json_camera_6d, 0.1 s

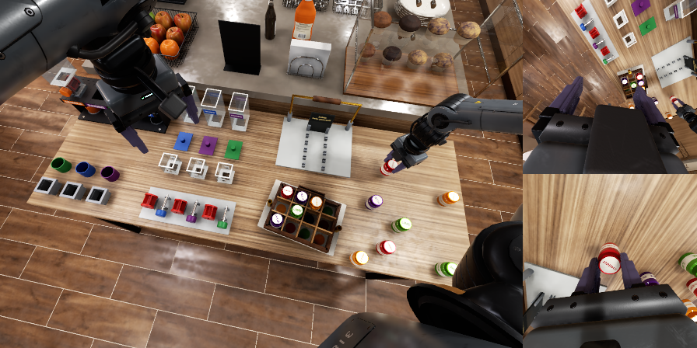R 468 -35 849, 0 41 91, 39 84 -37, 38. L -170 -81 431, 0 40 91, 80 -55 24, 94. Base. Camera 1605, 0 -40 -91
{"right": {"position": [0.468, -0.035, 0.849], "rotation": [0.921, -0.354, 0.160, 0.389, 0.843, -0.372], "gripper": 0.038}, "left": {"position": [-0.170, -0.081, 0.431], "rotation": [-0.602, -0.730, 0.323, 0.799, -0.551, 0.243], "gripper": 0.094}, "base": [0.000, 0.000, 0.000]}

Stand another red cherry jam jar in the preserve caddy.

{"right": {"position": [0.452, -0.040, 0.816], "rotation": [0.921, -0.354, 0.161, 0.389, 0.843, -0.371], "gripper": 0.028}, "left": {"position": [-0.170, -0.081, 0.431], "rotation": [-0.602, -0.730, 0.323, 0.798, -0.551, 0.243], "gripper": 0.094}, "base": [0.000, 0.000, 0.000]}
